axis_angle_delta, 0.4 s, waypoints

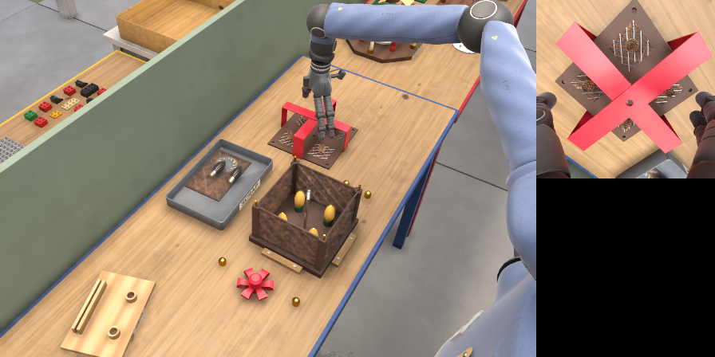R 845 -653 93, -1 0 -100, -79 61 1, 152, tips 0 -108 166, 15 107 168, -15 107 168. Base. Camera 172 504 1161, 41 -56 -72, -79 -61 2

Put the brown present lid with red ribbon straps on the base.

position: 0.0 0.0 -5.0; rotation: -0.06 -0.29 -0.95 0.8; thumb: 0.0 0.0 0.0; index: 0.0 0.0 0.0; middle: 0.0 0.0 0.0
base: 0.0 0.1 0.0
